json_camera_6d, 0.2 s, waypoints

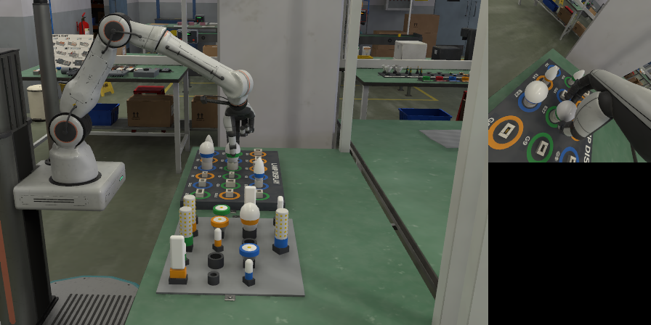R -40 -55 1894, 1 95 32, 1 -32 95, 59, tips 21 26 176, 34 106 178, 9 107 178, -14 58 94, -30 56 84. Base. Camera 662, 1 -95 -32
{"arm": {"position": [-0.040, -0.055, 1.894], "rotation": [-1.000, 0.008, 0.008, 0.005, -0.322, 0.947], "gripper": 0.059, "thumb": [0.021, 0.026, 0.176], "index": [0.034, 0.106, 0.178], "middle": [0.009, 0.107, 0.178], "ring": [-0.014, 0.058, 0.094], "little": [-0.030, 0.056, 0.084]}, "base": [0.000, 0.000, 0.000]}

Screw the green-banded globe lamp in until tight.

{"arm": {"position": [-0.041, -0.053, 1.893], "rotation": [-0.925, 0.114, -0.364, -0.381, -0.304, 0.873], "gripper": 0.059, "thumb": [0.021, 0.026, 0.176], "index": [0.034, 0.106, 0.178], "middle": [0.009, 0.107, 0.178], "ring": [-0.014, 0.058, 0.094], "little": [-0.030, 0.056, 0.084]}, "base": [0.000, 0.000, 0.000]}
